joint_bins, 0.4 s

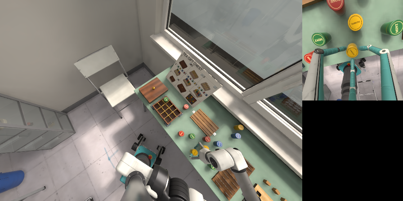R joints 138 92 -112 138 -83 98 26, 335 -311 61, 0 0 -100, -93 -36 0, 48, tips 0 -30 199, 26 15 199, -26 15 199. Torso joints 161. Base. Camera 256 18 907, 31 18 -93, 49 -87 -1

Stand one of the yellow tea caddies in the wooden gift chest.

125 128 127 129 125 125 128 71 128 126 129 132 131 129 125 130 130 128 128 128 128
